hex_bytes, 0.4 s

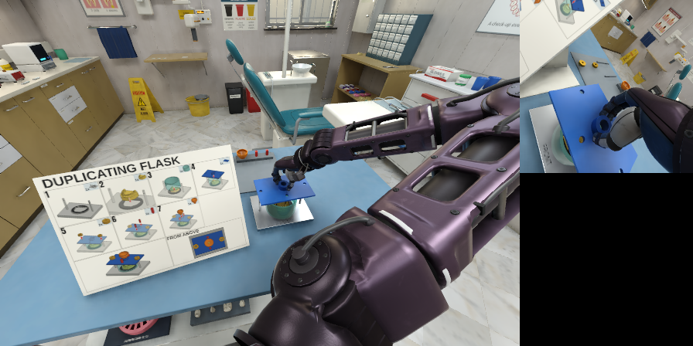R 71 403 407, 0 100 0, -67 0 74, 25, tips 12 18 104, 20 56 105, 5 57 105, -8 34 50, -18 35 43. Base. Head -57 41. Camera 530, 0 66 75, 100 0 0

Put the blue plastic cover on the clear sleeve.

82980C85C7E77F483ADD8800800800800800800800800800800800800800800800800800800800800
